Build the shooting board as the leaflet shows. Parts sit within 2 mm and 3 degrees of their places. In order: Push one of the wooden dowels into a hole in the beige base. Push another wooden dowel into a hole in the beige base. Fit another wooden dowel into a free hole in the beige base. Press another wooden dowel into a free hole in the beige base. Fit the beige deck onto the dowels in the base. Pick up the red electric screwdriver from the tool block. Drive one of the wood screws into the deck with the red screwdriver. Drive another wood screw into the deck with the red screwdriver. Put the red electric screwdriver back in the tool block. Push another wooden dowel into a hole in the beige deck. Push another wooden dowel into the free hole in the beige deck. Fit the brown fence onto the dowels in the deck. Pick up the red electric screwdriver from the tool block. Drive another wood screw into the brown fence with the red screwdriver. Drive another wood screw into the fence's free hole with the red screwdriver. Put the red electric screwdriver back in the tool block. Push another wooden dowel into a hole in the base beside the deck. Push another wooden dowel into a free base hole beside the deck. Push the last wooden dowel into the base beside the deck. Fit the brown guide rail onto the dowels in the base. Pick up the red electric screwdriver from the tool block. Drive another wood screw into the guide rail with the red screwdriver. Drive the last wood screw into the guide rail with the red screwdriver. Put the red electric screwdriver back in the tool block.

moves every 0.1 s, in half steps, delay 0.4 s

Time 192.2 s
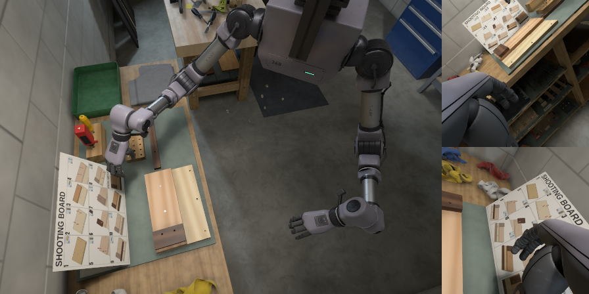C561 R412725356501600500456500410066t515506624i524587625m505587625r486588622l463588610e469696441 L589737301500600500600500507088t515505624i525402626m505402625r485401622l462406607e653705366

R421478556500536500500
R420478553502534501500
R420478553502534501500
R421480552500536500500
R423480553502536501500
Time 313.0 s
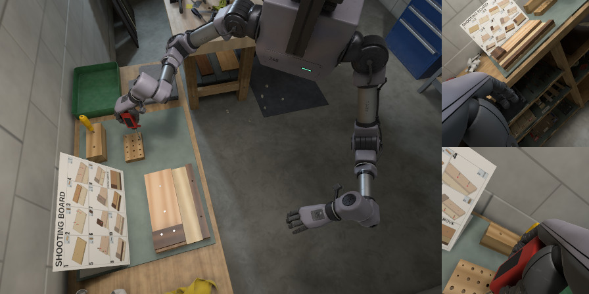C561 R413715402497600500400497494036t515521624i523572625m505571625r487570621l468565610e461685482 L587737306500600500600500507088t515505624i525402626m505402625r485401622l462406607e651705370

R562498452499464497500
R565500451501464498500
R562500452500466500500
R564500453500466500500
R562498452500464500500
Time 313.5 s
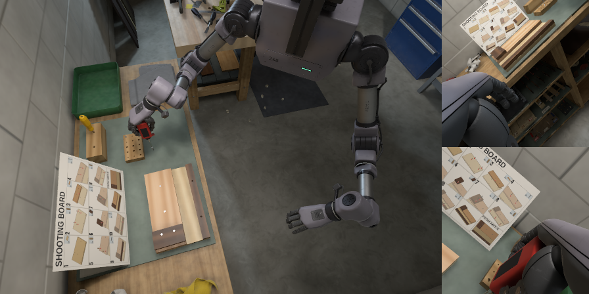C561 R431715389498600499408498462036t515521624i523572625m505571625r487570621l468565610e475701472 L587737306500600500600500507088t515505624i525402626m505402625r485401622l462406607e650705370

R565500451500464500500
R564500453498464499500
R564500453498466499500t503537487m500486495r500495499
R562498452500466500500
R563500450500464500500
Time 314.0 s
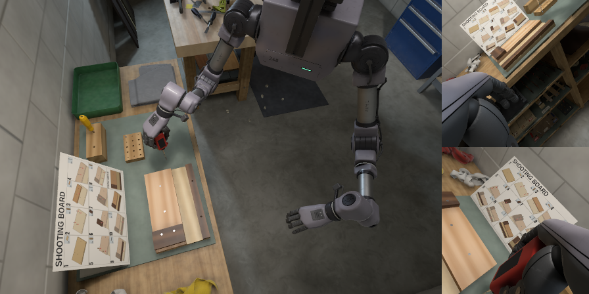C561 R448715376498600499425498433036t515521624i523572625m505571625r487570621l468565610e493713456 L587737306500600500600500507088t515505624i525402626m505402625r485401622l462406607e650705370

R561498454500464500500
R560498455500466500500
R552498460500472500500
R541500469501478498500
R527498480499484497500
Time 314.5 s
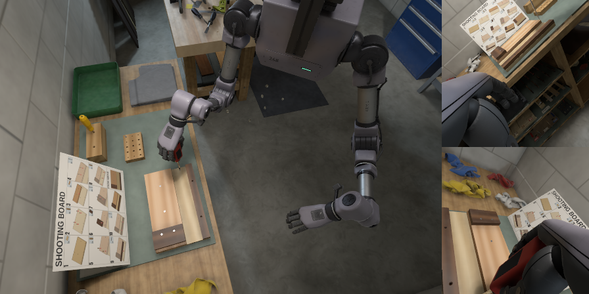C561 R465716363499600498451498413036t515521624i523571625m505571625r487570622l468565610e512716441 L587737306500600500600500507088t515505624i525402626m505402625r485401622l462406607e651705370

R519498486498490499500
R509498494
R502498497500498500500
hold
hold
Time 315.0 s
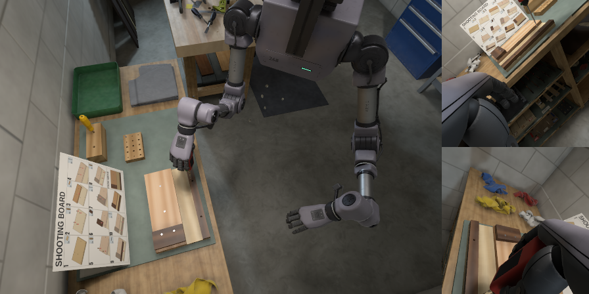C561 R477716355500600498471498404036t515521624i523571625m505571625r487570622l468565610e523714430 L587737306500600500600500507088t515505624i525402626m505402625r485401622l462406607e651705370

hold
R502506501
R503516499
R503516499
R500512500
R500510500
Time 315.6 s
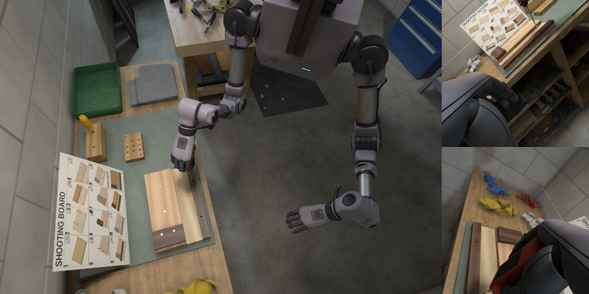C561 R478716354500600498473498404036t515521624i523571625m505571625r487570622l468565610e524714429 L587737306500600500600500507088t515505624i525402626m505402625r485401622l462406607e651705370

R500508500
R500506500
R500506500
R500504500
hold
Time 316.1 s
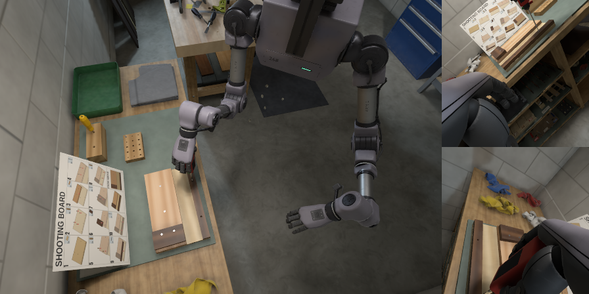C561 R478720354500600498473498404036t515521624i523571625m505571625r487570622l468565610e525715431 L587737306500600500600500507088t515505624i525402626m505402625r485401622l462406607e651705370

hold
hold
R500504500
R500512500
R499516502
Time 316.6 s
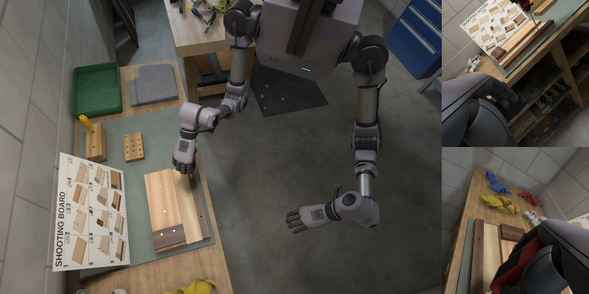C561 R478722354500600498473498404036t515521624i523571625m505571625r487570622l468565610e526715432 L587737306500600500600500507088t515505624i525402626m505402625r485401622l462406607e651705370

R499516502
R501516503
R503518507
R505522508t505537487
R506524509
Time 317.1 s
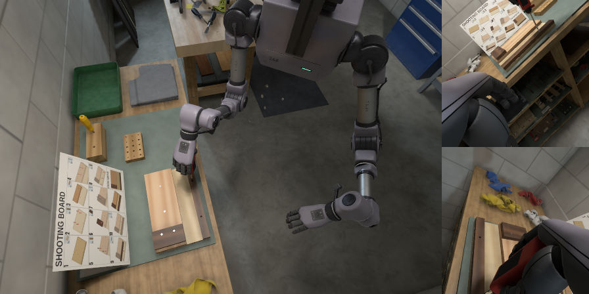C561 R478724354500600498473498404036t515521624i523571625m505571625r487570622l468565610e526716434 L587737306500600500600500507088t515505624i525402626m505402625r485401622l462406607e651705370

R506526509t504538486m500488497
hold
hold
R506526506
hold
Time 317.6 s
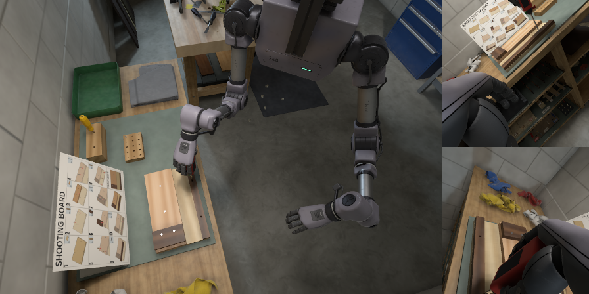C561 R478726355499600496473496404036t515521624i523571625m505571625r487570621l468565610e527716436 L587737306500600500600500507088t515505624i525402626m505402625r485401622l462406607e650704370

R503526507
R503526507
R505526508
R506526506
hold
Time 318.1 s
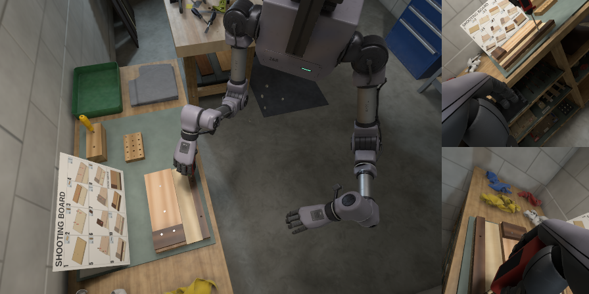C561 R478726355499600496473496404036t513521624i523571625m505572625r487571621l468565610e527716436 L587737306500600500600500507088t515505624i525402626m505402625r485401622l462406607e650705370

R505526508m500487496r500495499
R505526508
hold
R503526507
R503526507
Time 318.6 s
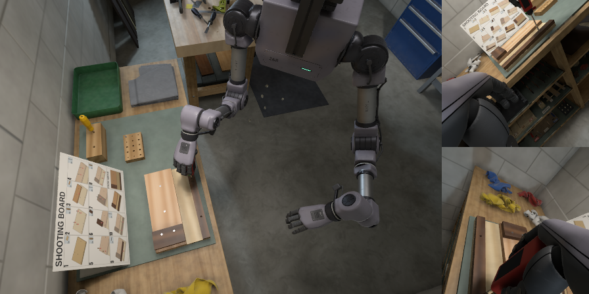C561 R478727355499600496473496404036t513521624i523571625m505572625r487571622l468565610e527716437 L587737306500600500600500507088t515505624i525402626m505402625r485401622l462406607e650705370

hold
R505526508
R505526508
hold
hold
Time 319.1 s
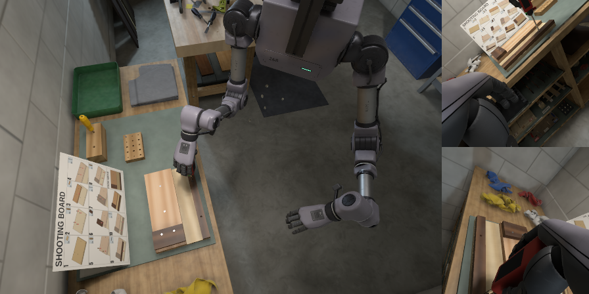C561 R478727355499600496473496404036t512521624i523571625m505573625r487572622l468565610e527716437 L587737306500600500600500507088t515505624i525402626m505402625r485401622l462406607e651705370

R505526508
hold
R503526507
hold
R505526508
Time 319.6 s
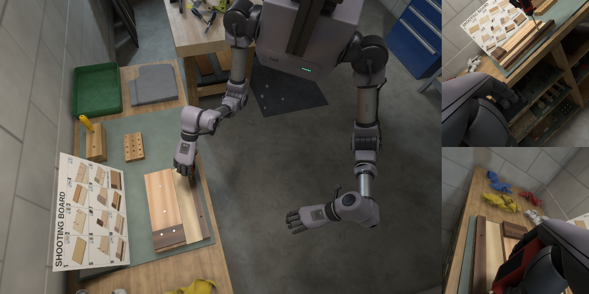C561 R478728355499600496473496404036t511521624i523571625m505573625r487572622l468565610e527716437 L587737306500600500600500507088t515505624i525402626m505402625r485401622l462406607e651705370

Ri498479494r500495499
R505526508
hold
R505526508
R505526508
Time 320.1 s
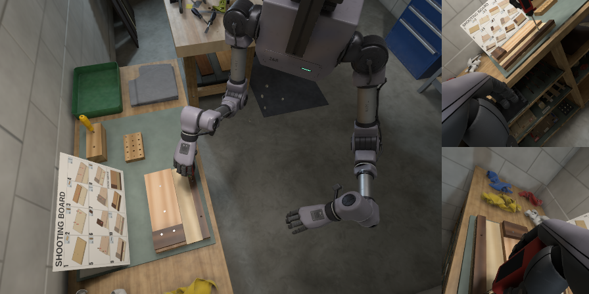C561 R478728355499600496473496404036t510521624i523571625m505573625r487573622l468565610e527716438 L587737306500600500600500507088t515505624i525402626m505402625r485401622l462406607e651705370

R505526508
R505526508
hold
R505526508t512537487r500494499
hold
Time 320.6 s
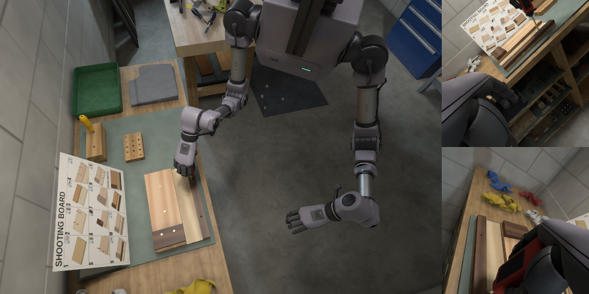C561 R478728355499600496473496404035t509522623i523571625m505573625r487574622l468565610e527716438 L587737306500600500600500507088t515505624i525402626m505402625r485401622l462406607e651705370

hold
hold
hold
hold
hold
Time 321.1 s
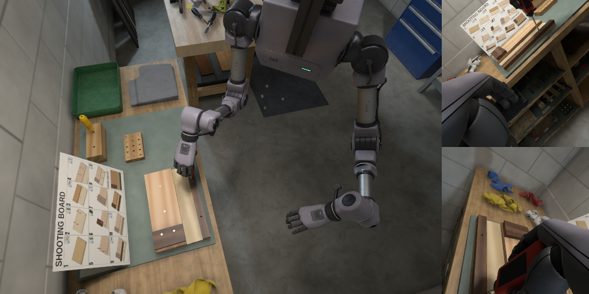C561 R478729355499600496474496404035t503521623i522568625m505573625r487575622l468565610e527717438 L587737306500600500600500507088t515505624i525402626m505402625r485401622l462406607e651705370

R503524507
R501518506
R501510503
R500504500
R499498497
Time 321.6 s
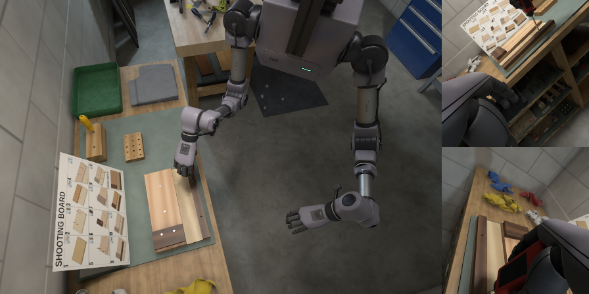C561 R478729355499600496474496403035t503521622i522567625m505573625r487575622l468565610e527717438 L587737306500600500600500507088t515505624i525402626m505402625r485401622l462406607e651705370

R498492499
R498484499
R500466500t510538487
R494454501
R472458510500496500500t507538487i498480493m500488496
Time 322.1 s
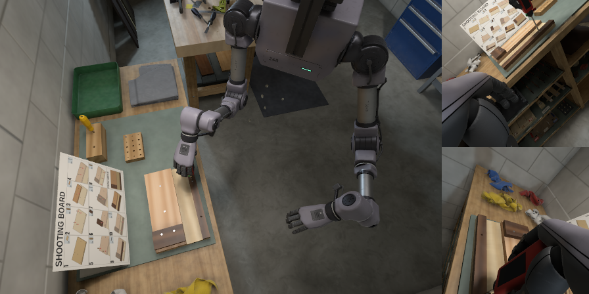C561 R478728354500600497473497404035t505520623i522568625m505573625r487574622l468565610e527716436 L587737306500600500600500507088t515505624i525402626m505402625r485401622l462406607e651705370

R446468520500488500500
R423486531500482500500
R408498536500480500500t507538487
R403502540500478500500
R399502542500478500500
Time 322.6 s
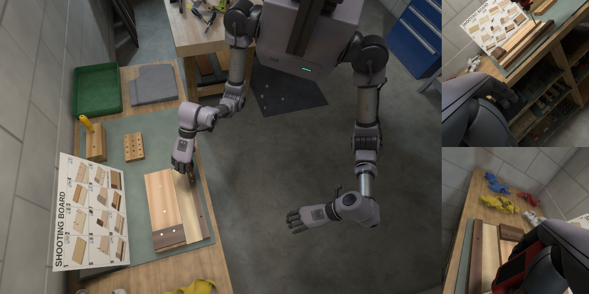C561 R476720355500600497474497404035t507520623i522569625m505572625r487573622l468565610e521716434 L587737306500600500600500507088t515505624i525402626m505402625r485401622l462406607e651704370

R400502545500478500500
R403504547500478500500
R404502550498478499500t507538487i499481494m500487496
R408502555498478499500
R408502562500478500500
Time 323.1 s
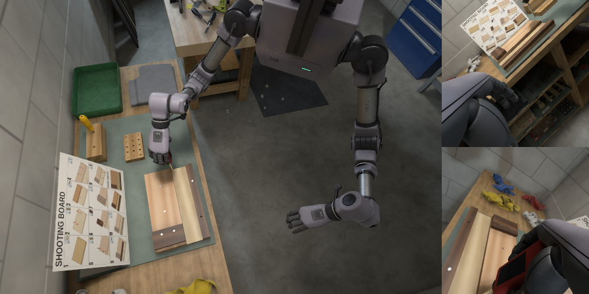C561 R452719364500600498492498400035t505520623i522568625m505572625r487574622l468565610e480706457 L587737306500600500600500507088t515505624i525402626m505402625r485401622l462406607e651704370

R411502564500478500500
R417502566499478502500
R420502572499478502500
R424500577500478500500
R427500577500478500500
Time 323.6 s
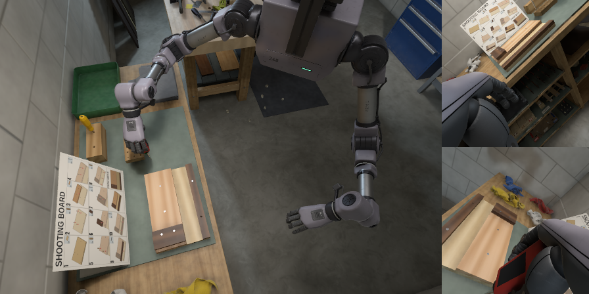C561 R427720379501600498513498401035t504520623i522568625m505572626r487574622l468565610e455679477 L587737306500600500600500507088t515505624i525402626m505402625r485401622l462406607e651704370

R431502574500478500500t507537488
R434502572502480501500
R443500563502482501500
R454500549502486501500
R467502536502490501500
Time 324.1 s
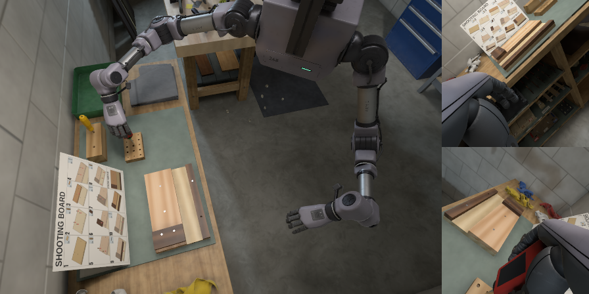C561 R406721398501600498533498406035t504520623i522568625m505572626r487574622l468565610e448663481 L587737306500600500600500507088t515505624i525402626m505402625r485401622l462406607e651705370

R479502525502492501500
R491500511
hold
hold
R503508502496500502500
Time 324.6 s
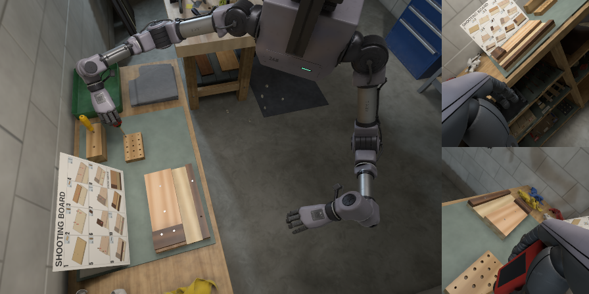C561 R392722414501600498547498412035t503520623i522568625m505572626r487574622l468565610e446664474 L587737306500600500600500507088t515505624i525402626m505402625r485401622l462406607e651705370

R506516506493500503500
R505520508
R502520504496500502500
R502514501
R502508501
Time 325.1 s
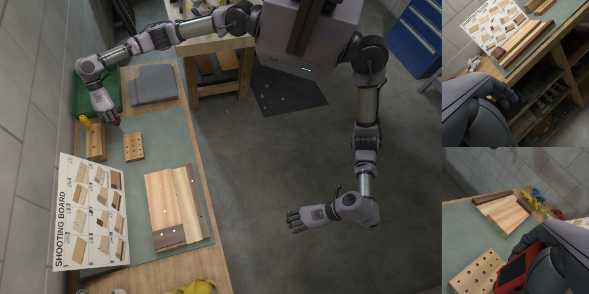C561 R391722415501600497549497413035t503520623i522568625m505572626r487574622l468565610e446664473 L587737306500600500600500507088t515505624i525402626m505402625r485401622l462406607e651705370

R500504500
R500506500
R502508501
R504510500
R506510502
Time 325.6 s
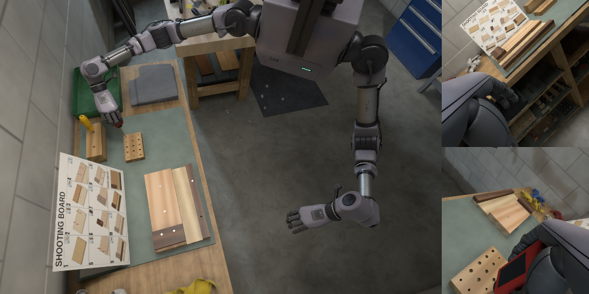C561 R392727416500600494549495413035t503520623i522568625m505572626r487574622l468565610e447665476 L587737306500600500600500507088t515505624i525402626m505402625r485401622l462406607e651705370

hold
R503510502
hold
hold
hold
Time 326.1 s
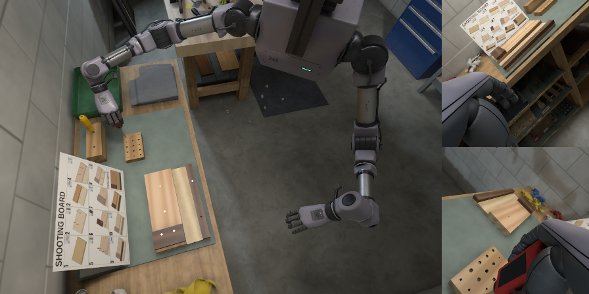C561 R392728416499600494549495413035t502520623i522568625m505572626r487575622l468565610e447665476 L587737306500600500600500507088t515505624i525402626m505402625r485401622l462406607e651704370

hold
hold
hold
R500502500
R498494499
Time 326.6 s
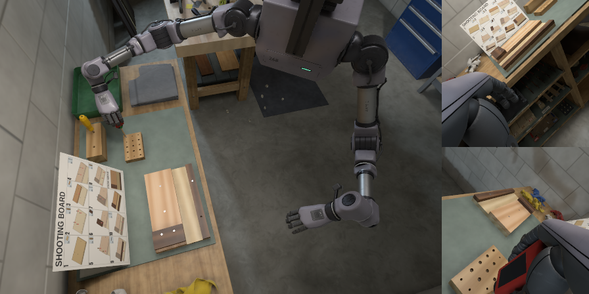C561 R392728416499600494549495413035t502520623i522568625m505572625r487575622l468565610e447665476 L587737306500600500600500507088t515505624i525402626m505402625r485401622l462406607e650705370

R498474499
R499452497
R508436484
R522436466
R541454441500496500500
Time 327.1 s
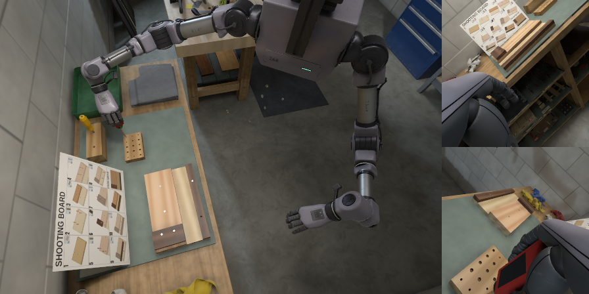C561 R392728416499600494549495413035t502520623i522568625m505572626r487575622l468565610e447665476 L587737306500600500600500507088t515505624i525402626m505402625r485401622l462406607e651705370

R554476423500494500500
R562488411498492499500
R559490412498494499500
R559490409498494499500
R559490412500494500500
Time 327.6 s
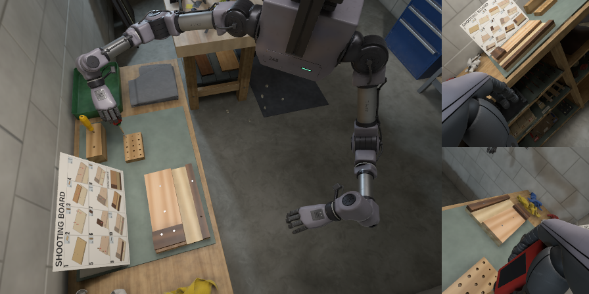C561 R397715409499600495549496413035t502520623i522567625m505572626r487575622l468565610e445657480 L587737306500600500600500507088t515505624i525402626m505402625r485401622l462406607e650705370

R562490411500494500500
R564492413500494500500
R565494418500494500500
R570496417497494501500
R572498418497494501500
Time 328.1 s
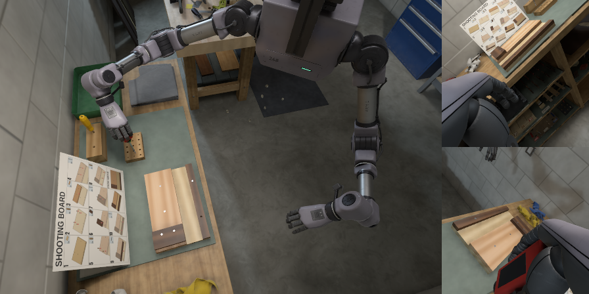C561 R413712385500600495555495416035t502520623i522567625m505572626r487575622l468565610e449672468 L587737306500600500600500507088t515505624i525402626m505402625r485401622l462406607e650705370

R572498422500494500500
R575498425500494500500t510537488i499483494r501495499
R577500428
R581504431500496500500
R582504429500494500500
